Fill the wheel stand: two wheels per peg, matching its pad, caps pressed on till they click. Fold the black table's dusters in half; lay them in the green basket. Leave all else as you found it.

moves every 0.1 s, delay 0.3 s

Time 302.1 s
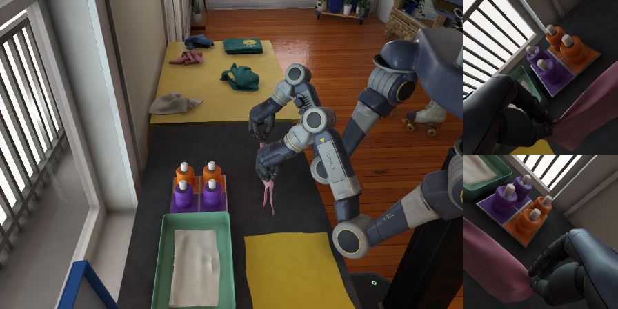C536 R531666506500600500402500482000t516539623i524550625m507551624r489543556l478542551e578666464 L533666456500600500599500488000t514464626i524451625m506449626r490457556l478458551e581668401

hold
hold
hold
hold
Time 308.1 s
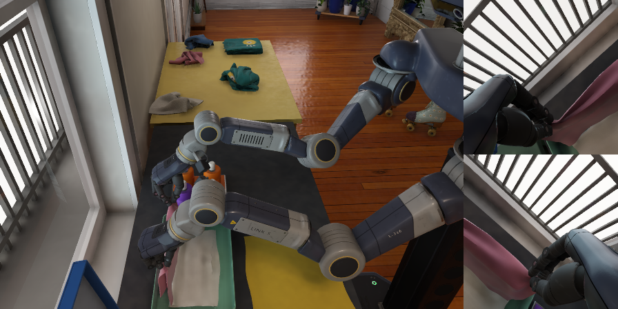C536 R464667434500600500402500482000t516539623i524550625m507551624r489543556l478542551e564638446 L466667384500600500599500488000t514464626i524451625m506449626r490457556l478458551e561651375

R507507501 L507507501
R505509501 L505508500
R503509501 L504509501
R502509501 L503509501
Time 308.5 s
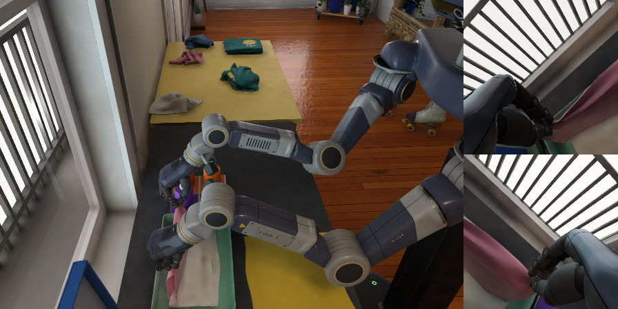C536 R468669434500600500402500482000t516539623i524550625m507551624r489543556l478542551e568642445 L470669384500600500599500488000t514464626i524451625m506449626r490457556l478458551e564655373

R502509501 L502509501
R502509501 L502509501
R502508501 L502508501
R502505501
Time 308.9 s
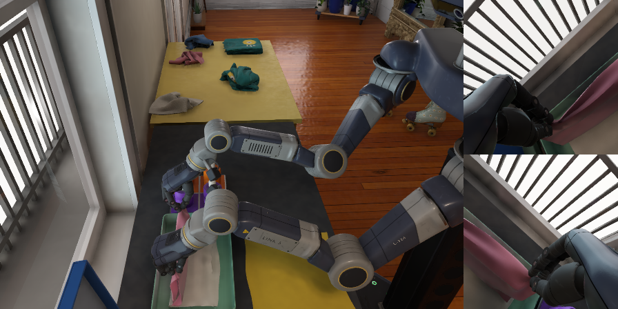C536 R469674434500600500402500482000t516539623i524550625m507551624r489543556l478542551e569645446 L471674384500600500599500488000t514464626i524451625m506449626r490457556l478458551e566657374

hold
L501499500
hold
hold
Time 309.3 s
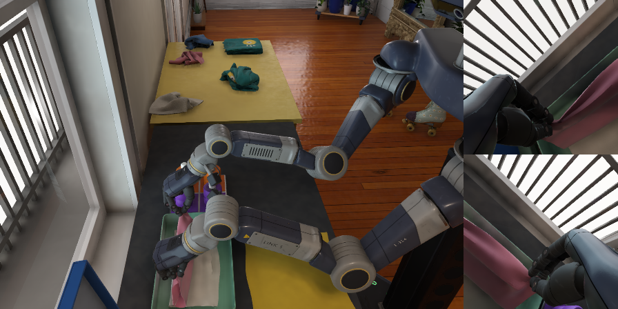C536 R469677434500600500402500482000t516539623i524550625m507551624r489543556l478542551e570646446 L471677384500600500599500488000t514464626i524451625m506449626r490457556l478458551e567658374

hold
R501499502 L502499501
L502499502
R501499502
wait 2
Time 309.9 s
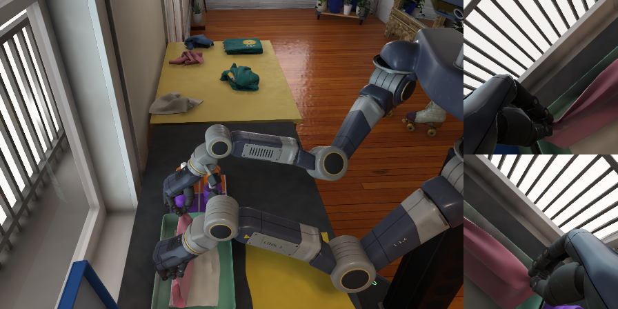C536 R469677434500600500402500482000t516539623i524550625m507551624r489543556l478542551e570646446 L471677384500600500599500488000t514464626i524451625m506449626r490457556l478458551e567658374

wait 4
R505503501 L504503501
R508507502 L508507501
R510509501 L510509501
R511509501 L510510501
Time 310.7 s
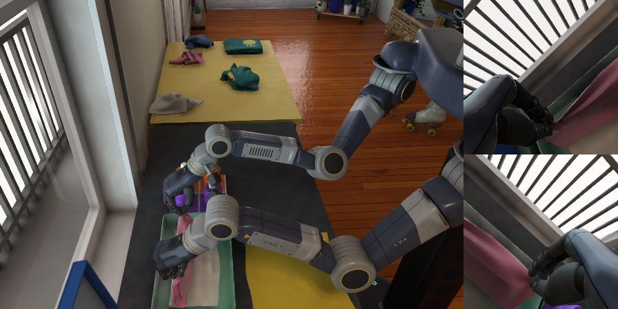C536 R469677434500600500402500482000t516539623i524550625m507551624r489543556l478542551e570647446 L471677384500600500599500488000t514464626i524451625m506449626r490457556l478458551e568659374

R511510501 L510510501
R510510502 L510510501
R510510502 L510509501
R510510501 L511509501
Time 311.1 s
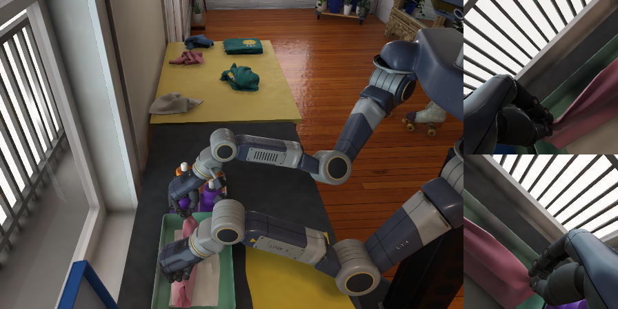C536 R474681434500600500402500482000t516539623i524550625m507551624r489543556l478542551e574651446 L475681384500600500599500488000t514464626i524451625m506449626r490457556l478458551e572663374

R510510501 L511510501
R510509501 L510509501
R510509502 L509509501
R509509502 L509509501
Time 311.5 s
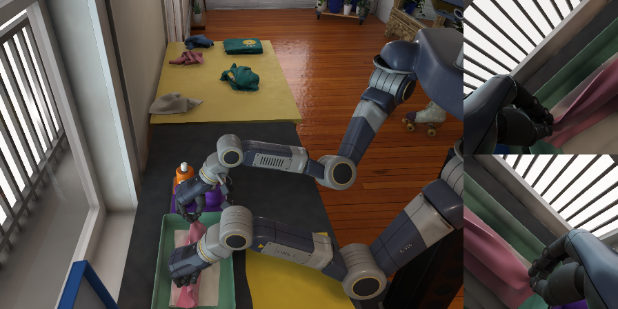C536 R478686434500600500402500482000t516539623i524550625m507551624r489543556l478542551e578655446 L479686384500600500599500488000t514464626i524451625m506449626r490457556l478458551e576667374

R508509501 L508508501
R508507501 L508508501
R508507501 L507507500
R507507501 L507507501
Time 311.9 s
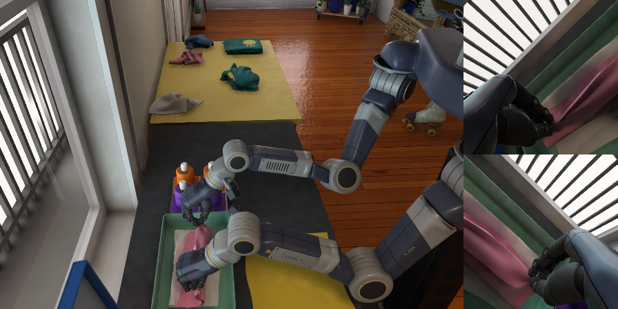C536 R481690434500600500402500482000t516539623i524550625m507551624r489543556l478542551e582659447 L483690385500600500599500488000t514464626i524451625m506449626r490457556l478458551e580670374

R506507501 L507506501
R506506501e504501499 L506506501
L504503501
R502501501
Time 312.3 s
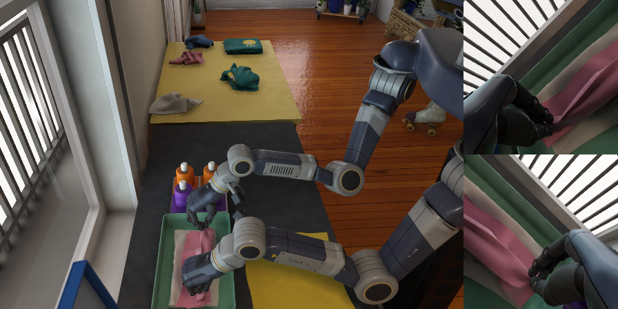C536 R484693435500600500402500482000t516539623i524550625m507551624r489543556l478542551e585662448 L486694385500600500599500488000t514464626i524451625m506449626r490457556l478458551e584672375

L501500501
hold
hold
L501499500
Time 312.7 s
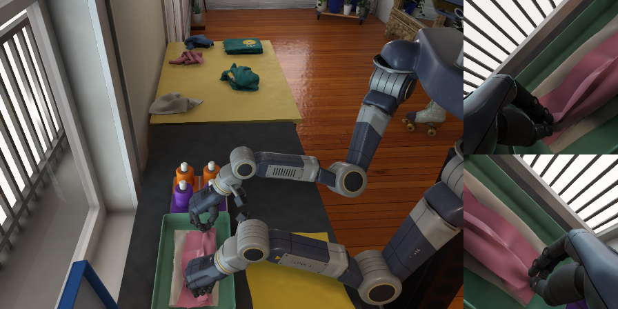C536 R485695434500600500402500482000t516539623i524550625m507551624r489543556l478542551e586662447 L487695385500600500599500488000t514464626i524451625m506449626r490457556l478458551e585672375

hold
R504499501 L504499500
R506500501 L506500501
R508500502 L507500501
R508499502 L507499500
R507500501 L508499500
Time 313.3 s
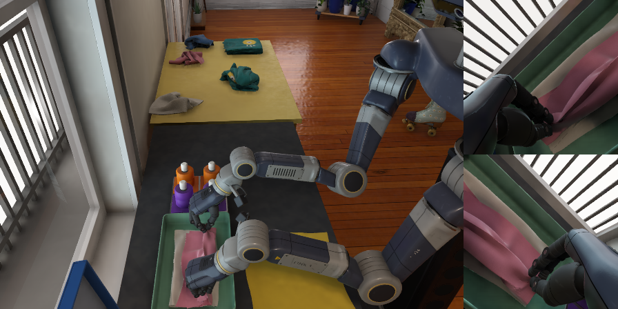C536 R486695435500600500402500482000t516539623i524550625m507551624r489543556l478542551e587662447 L488695385500600500599500488000t514464626i524451625m506450626r490457556l478458551e586673375

R506500501 L508500500
R507500501 L507500500
R507500502 L506500501
hold
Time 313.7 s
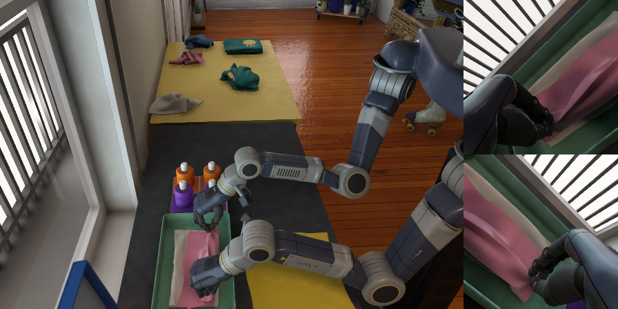C536 R489695435500600500402500482000t516539623i524550625m507551624r489543556l478542551e589664448 L491695385500600500599500488000t514464626i524451625m506450626r490457556l478458551e588674375

hold
L501499500
hold
Lt503476491m500509495
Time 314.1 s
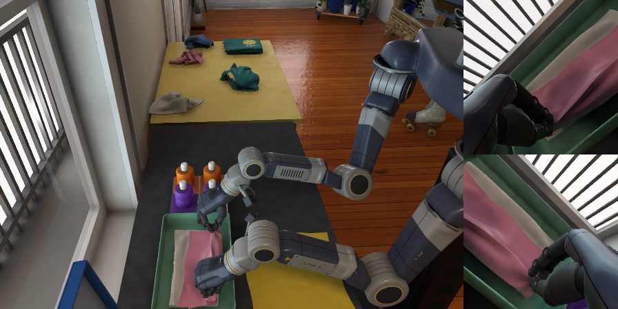C536 R491695435500600500402500482000t516539623i524550625m507551624r489543556l478542551e591665448 L492696385500600500599500488000t514464626i524451625m506450626r490457556l478458551e589675375

Rt500507497i499499499m499500499r500499502l500500501 Lt502484495i499503499m500502497r500501502l500501501
Rt500496500i500509501m500509501r500499504l501499503 Lt501499498i501491501m500491499r500502506l501502506
Rt499489501i501515500m500515501r500498508l501498507 Lt500508498i501484500m499485499r501504507l500501506
Rt499486502i500515500m500515501r500499505l501498504 Lt500511499i500483500m500486500r500502507l501501504
R501499500t500491501i500509500m500508500 Li499491498m500491500l500500502
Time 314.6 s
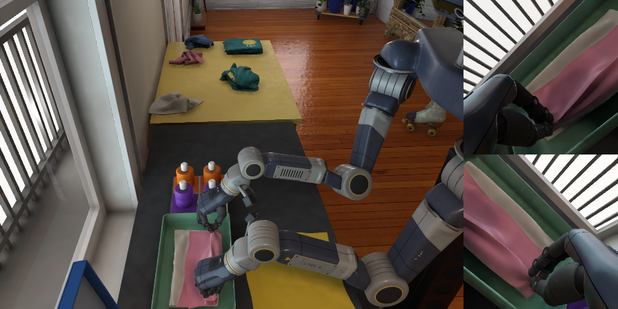C536 R491695435500600500402500482000t516540623i524552625m506553624r490542558l478541552e591665448 L492696385500600500599500488000t515462625i524449626m507446625r490458558l478459553e589675375

Rm500502500r500500502l500500502 Li499495499m500497500r500499503l500500502
Lt500501500l500500502
Rr500500502 Li500499500m500501500
Rl501500501
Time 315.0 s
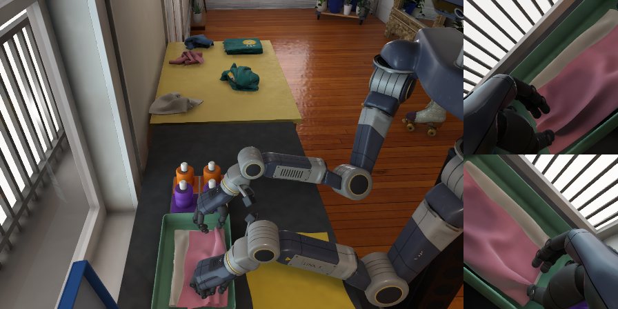C536 R491695435500600500402500482024t515527624i524566625m506567625r490541563l478539557e591665448 L492696384500600500599500488024t515473624i523435625m506433625r490460565l478460558e589675375

Rr500499501 Ll501501501
hold
Rl500500501
R501498501 L501498501
R501493501 L501493501
R501488500 L501488501
R502484500 L502484500
R504482501 L504482500
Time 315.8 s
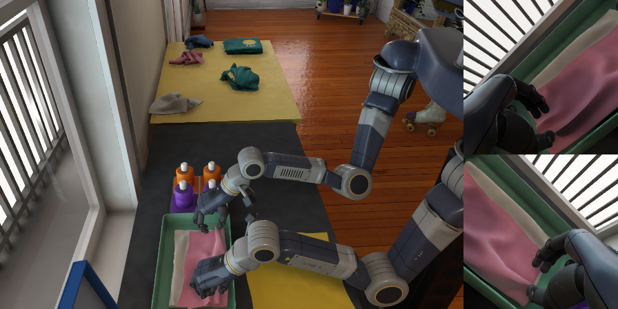C536 R491695435500600500402500482024t515527624i524567625m506566625r490540566l479539560e590665448 L492695385500600500599500488024t515473624i523434625m506434625r490460566l479461560e589674375

R507480501 L507479501
R512479501 L511478502
R518478501 L517478502
R522479502 L522479501
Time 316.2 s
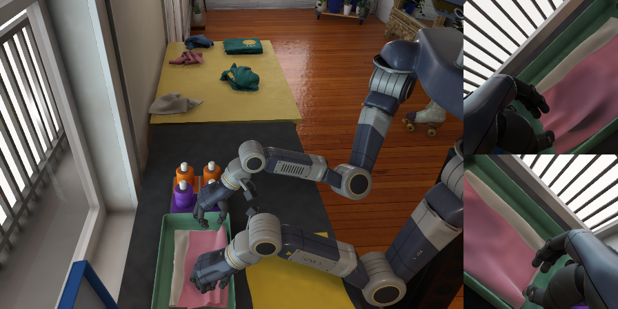C536 R492688435500600500402500482024t515527624i524567625m506566625r490540566l479539560e590663446 L493688384500600500599500488024t515473624i523434625m506434625r490460566l479461560e587673375

R523480502e509500495 L524480501
R522482501 L522482502
R517486501 L517486502
R511491502 L511491501
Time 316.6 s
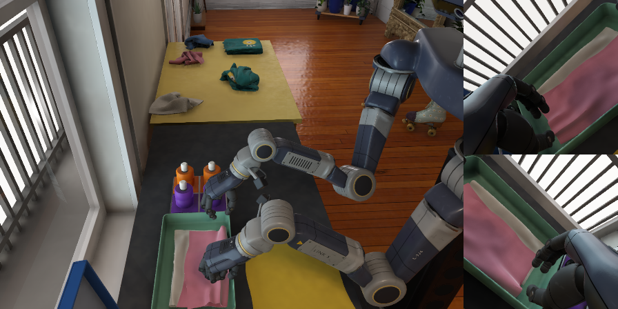C536 R499679435499600500402499482024t515527624i524567625m506566625r490540566l479539560e594664445 L501679385499600500599501488024t515473624i523434625m506434625r490460566l479461560e589674375

R505496502 L505495501
R502499501
L501499501
hold
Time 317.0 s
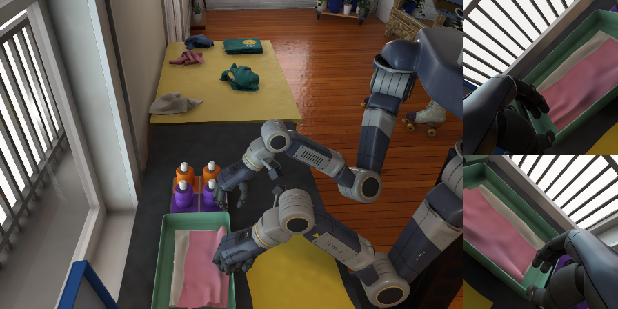C536 R506673435500600500402500482024t515527624i524567625m506566625r490540566l479539560e596664444 L507674385499600500599500488024t515473624i523434625m506434625r490460566l479461560e589675375

R502499500t500495500i500505500m500506500 L502500501t500505500i500495500m500495500
R507502499t500486500i500514500m500514500 L507502500t500514500i500486500m500486500
R513505499t500479500i500521500m500521500 L513504499t500521500i500479500m500479500
R519507498t500482500i500517500m500517500 L519506498t500518500i500482500m500482500
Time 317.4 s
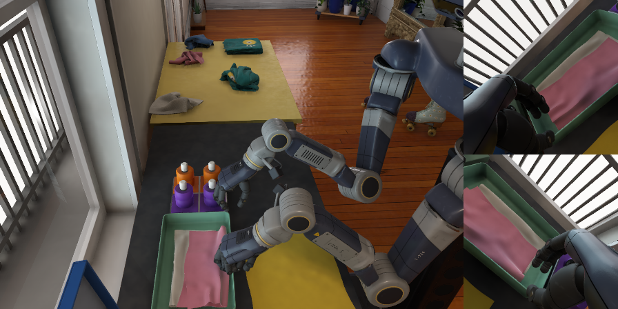C536 R506673435500600500402500482026t515526624i524567625m506567625r490540566l479539560e596664444 L508674385500600500599500488026t515474624i523433625m506433625r490460566l479461560e589675375

R522507497 L523508497
R523508496 L523509497
R522509496 L522509497
R522509497500500500500 L522509498500500500500
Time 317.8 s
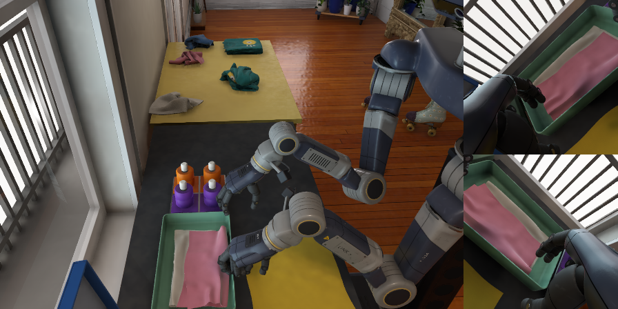C536 R513676434500600500402500482068t515506624i524588625m506588625r490540566l479539560e602669447 L515677384500600500599500488068t515494625i523411625m506411625r490460566l479461560e597678375

R522509497 L523508498
R523509497e518510512 L523508497
R523509497 L523509497500500500500
R522509496500500500500 L523509498
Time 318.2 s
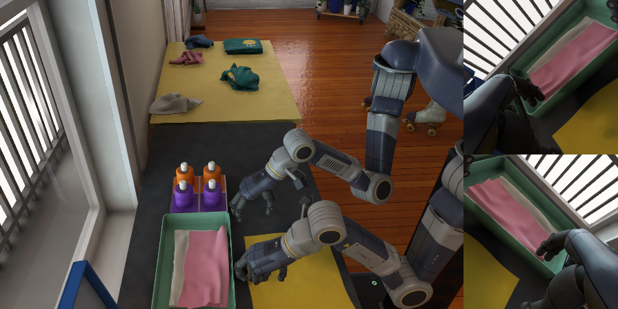C536 R523681432499600500402499482070t515504624i524589625m506589625r490540566l479539560e610674453 L525681382499600500599501488070t515496624i523411625m506411625r490460566l479461560e607681377

R520509497 L521509498
R518509498 L519510499
R516510499 L517510500500500500500
R514511500 L514510500
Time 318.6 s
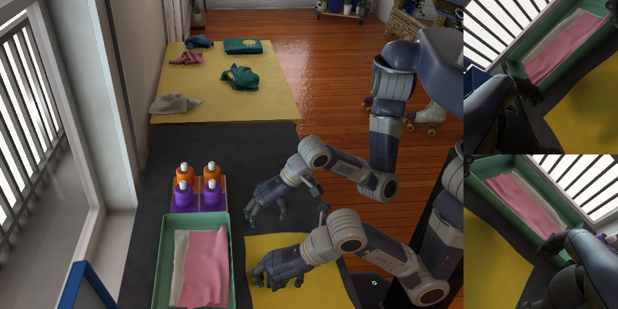C536 R532685430499600500402499482070t515504624i524589625m506589625r490540566l479539560e617678460 L534685380499600500599501488070t515496624i523411625m506411625r490460566l479461560e619683380

R512511500 L512511500
R510510500 L510510501
R509510501 L509510501
R508510501 L508510500
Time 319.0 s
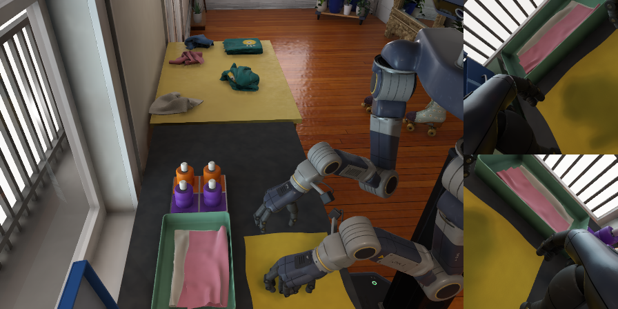C536 R538690429499600500402499482070t515504624i524589625m506589625r490540566l479539560e621680468 L540690380499600500599501488070t515496624i523411625m506411625r490460566l479461560e629683383

R507510501 L507510501
R505510500 L505510501
R503509501 L504510501
R502509501 L503509500
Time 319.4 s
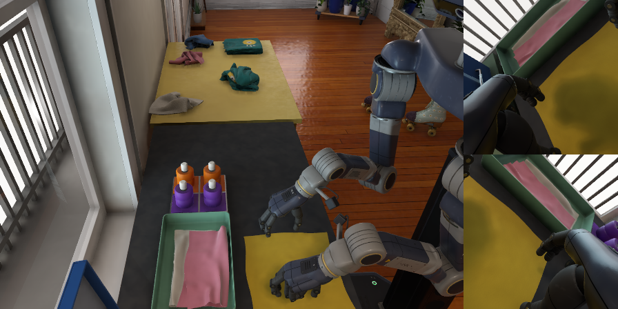C536 R541694429499600500402499482070t515504624i524589625m506589625r490540566l479539560e622682474 L544694380499600500599501488070t515496624i523411625m506411625r490460566l479461560e635682385

R501509500 L501508500
R501508500 L501508500
R501507501 L501507501
L501504501
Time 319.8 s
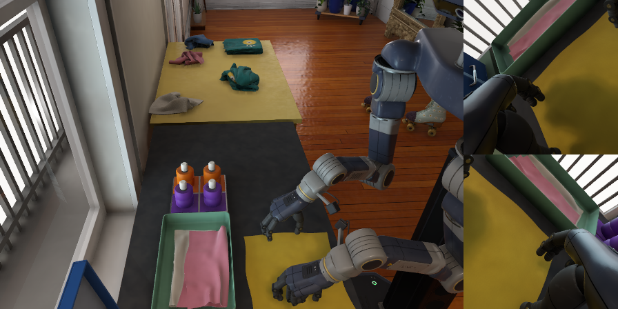C536 R542699429499600500402499482070t515504624i524589625m506589625r490540566l479539560e623682478 L544699380499600500599501488070t515496624i523411625m506411625r490460566l479461560e639681386

hold
hold
hold
hold
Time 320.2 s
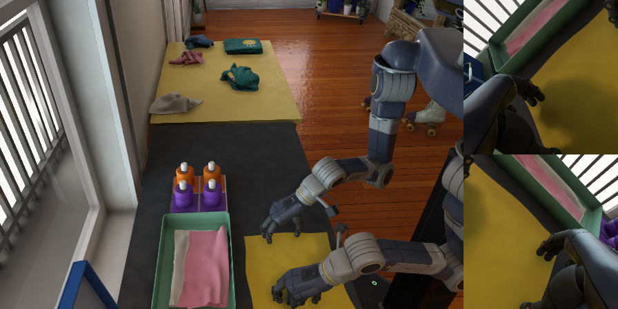C536 R542700430499600500402499482070t515504624i524589625m506589625r490540566l479539560e623683480 L544701380499600500599501488070t515496624i523411625m506411625r490460566l479461560e640681387

R501500500
R501500499
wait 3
R500501501 L500501501
R500503502 L500503502
R501504502 L501503502
R501504502 L501503502
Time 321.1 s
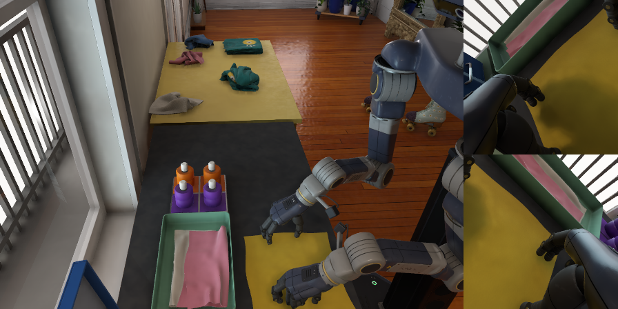C536 R542701429499600500402499482070t515504624i524589625m506589625r490540566l479539560e623683480 L544701380499600500599501488070t515496624i523411625m506411625r490460566l479461560e640681387

R501503501 L501503502
R501502501 L501503502
R501501500500500501500 L501502501
R501501500
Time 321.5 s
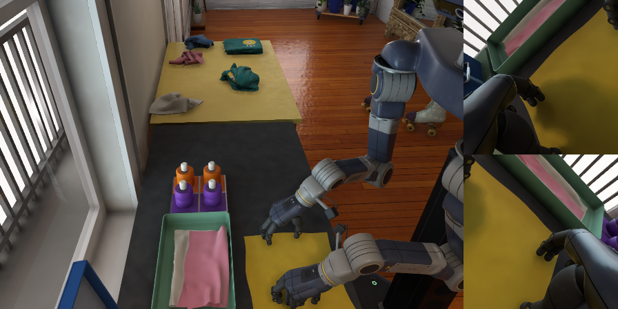C536 R542702430499600500402499482070t515504624i524589625m506589625r490540566l479539560e623683481 L544702381499600500599501488070t515496624i523411625m506411625r490460566l479461560e641680387

L501502501t501500500
hold
hold
R499502500t500510500i500492500m500492500 L500502500t501491500i500508500m500509500
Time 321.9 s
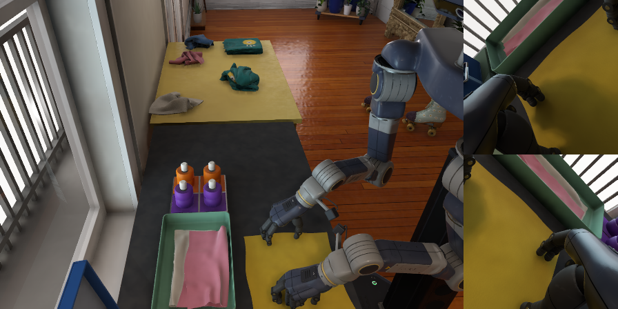C536 R542703430499600500402499482070t515504624i524589625m506589625r490540566l479539560e623683482 L544703381499600500599501488071t514496624i523411625m506411625r490460566l479461560e641680387

R498502500t500513500i500488500m500488500 L498502501t501488500i500512500m500512500
R497502500t500505500i500499500m500499500 L498502501i500511500
R497502500t501515500i499497500m500495500r500500498l500500498 L498502501t501500500i500505500m500505500
R497502500t502523497i499493499m500492498r500500497 L497502500t501499500i500501500m500500501
R496502500t502527497i499489499m500490498l501500497 L497502501t501490500i500504500m500503500r500500499l500500499
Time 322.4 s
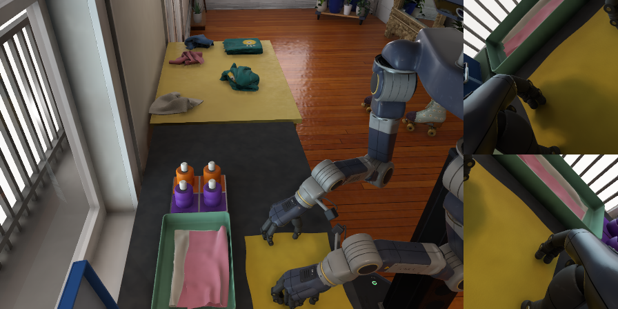C536 R541703430499600500402499482059t515507624i524580626m506582625r490540566l479539560e623683481 L544703381499600500599501488057t514492624i523421625m506419625r490460566l479461560e640681386

R495502501t502524496i500490499m500491498r500500497 L497502501t501480499i500507499m500506499r500500497l500500497
R496501500t501515497i500492499m500492499r500500497l501501498 L496502501t502474497i499510498m500509498l501500497
R497501500t500504499m500494500l501501498 L496502501t502475496i499510498m500509497r500500497
R498501500t499498502i500497500m500497501r500500497l500500498 Lt500499500i500494501m500496501r500500502l500500502
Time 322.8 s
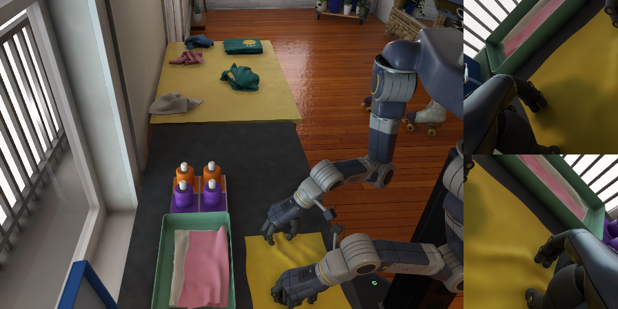C536 R540703429499600500402499482028t516530622i523573625m506573623r490540563l479539557e623682479 L543703381499600500599501489051t514490624i523425625m506424625r490460565l479461559e639681386

R499500501t499495502l500500498 L498501500i501491502r500500502l500500502
Rt499494502m500501501r500501497l500500498 Lt499514502i501488502
Rm500500501r500501499l500501499 L501501500t500512502i501491501m500497501r500500501l500500501
Ri500500501r500502501 Lt500511502i501493501m500498501
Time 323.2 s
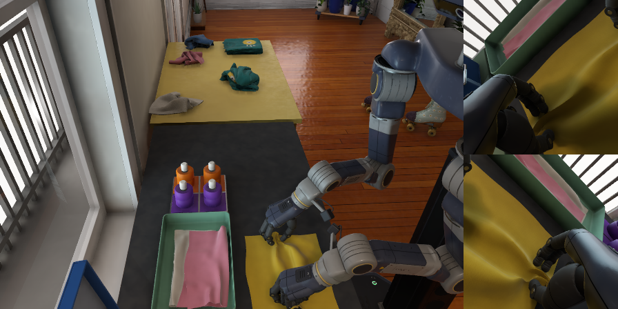C536 R539703429499600500402499482020t516533622i523568624m506568624r490540560l479540554e623682478 L541703382499600500599501488034t515476623i523429625m506426624r490460565l479461558e638681386

R501500500r500501502l500500502 L501500500t500510501i501495500m500498501
Rr500500502 Li500500499m500499500
Rr500500502 Li500503500
Rt500499501i500499500l501499501
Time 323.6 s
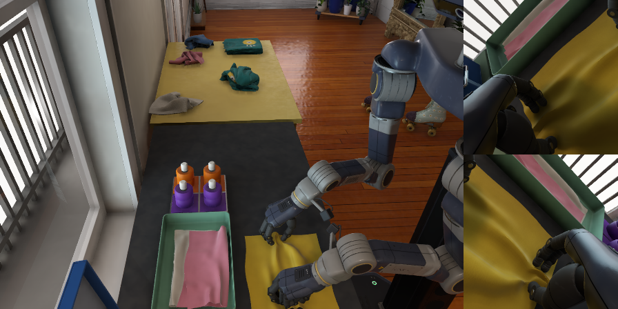C536 R539703429499600500402499482022t516530623i523567625m506567625r490542560l478541554e623682478 L541703382499600500599501488047t515483625i524420626m506423626r490460566l479461559e637681385

Rr500500501 Li500502500
Rt500498501i501500500l501500501 Lt500503500
Rr500499501l500500501 L500502500
L499503501t500502500
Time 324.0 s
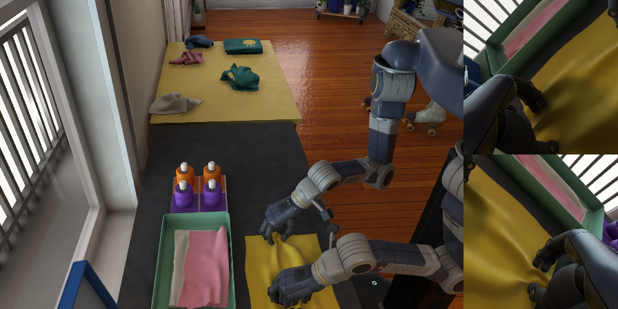C536 R539703429498600500402499482022t516530623i523567625m506568625r490541562l479540556e623682478 L541703382499600500599501488048t515486625i524423626m506423625r490460566l479461559e637681386

Rr500500502l500500501 L499502501
Ri499500500l500500501 L499502500t501499500
L499502500
Rl500500501 L498502500t501496499
L498502500500500501500
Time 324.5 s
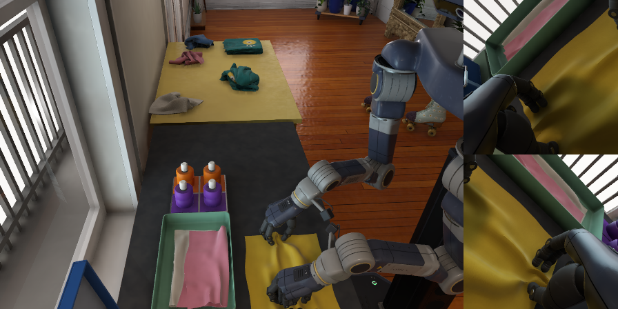C536 R539703429498600500402499482022t516530623i524567625m506568625r490541563l479540557e623682478 L540703382499600500599501488050t514488625i524423625m506423625r490460566l479461559e636682385

Rr500499501 L498502501t501493499
Lt501492500
Lt501491500
Lt501491500
